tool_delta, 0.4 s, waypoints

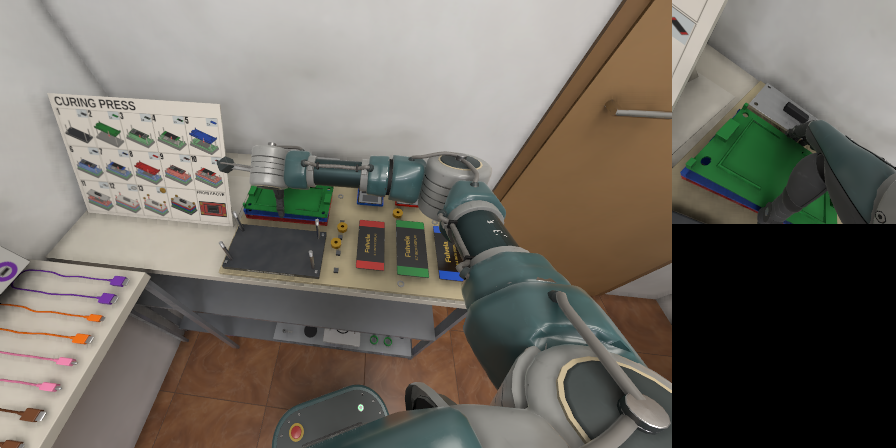R -129 520 479, -4 100 2, 15 -1 99, 96, tips 16 -15 121, 21 107 124, 4 108 123, -13 106 121, -28 102 104. Base. Head -17 53. Camera 575, 0 80 59, 100 0 0

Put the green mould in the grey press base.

R501498478500500500496t499508501i500490503m500500500r500497501l500501500 E500500
